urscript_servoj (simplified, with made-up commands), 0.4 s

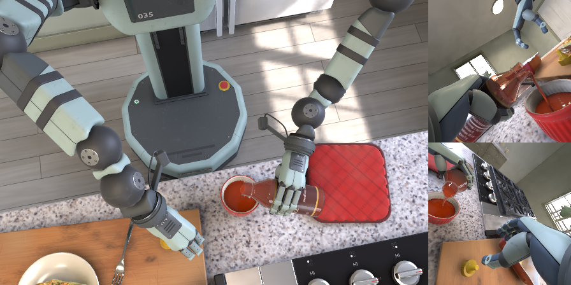R joints 129 13 44 79 25 -23 -47, 611 -37 1066, -1 0 -100, 77 64 -1, 52, tips 12 7 105, 17 71 105, 3 72 105, -11 72 103. L joints 108 57 38 115 -27 24 -77, 574 161 992, 52 -44 -73, -75 18 -64, 37, tips 14 -17 103, 17 -70 104, 3 -64 105, -10 -66 102. Torso joints 742. Camera 736 15 1923, -32 5 -95, 19 98 -2
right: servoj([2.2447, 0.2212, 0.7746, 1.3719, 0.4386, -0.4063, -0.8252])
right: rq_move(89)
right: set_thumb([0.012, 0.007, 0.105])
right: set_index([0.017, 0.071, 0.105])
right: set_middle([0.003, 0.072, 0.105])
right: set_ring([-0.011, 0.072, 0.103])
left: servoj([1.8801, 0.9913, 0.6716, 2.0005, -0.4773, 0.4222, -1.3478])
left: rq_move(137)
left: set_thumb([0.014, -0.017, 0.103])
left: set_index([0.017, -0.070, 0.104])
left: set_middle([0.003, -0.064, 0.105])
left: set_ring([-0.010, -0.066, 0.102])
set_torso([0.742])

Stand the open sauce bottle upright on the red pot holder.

right: servoj([2.2451, 0.2220, 0.7746, 1.3732, 0.4385, -0.4056, -0.8252])
right: rq_move(87)
right: set_thumb([0.012, 0.006, 0.104])
right: set_middle([0.003, 0.071, 0.105])
right: set_ring([-0.011, 0.073, 0.103])
left: servoj([1.8896, 1.0342, 0.7132, 1.9951, -0.4503, 0.3301, -1.0494])
left: rq_move(182)
left: set_thumb([0.017, -0.055, 0.088])
left: set_index([0.017, -0.052, 0.103])
left: set_middle([0.004, -0.051, 0.102])
left: set_ring([-0.010, -0.062, 0.101])
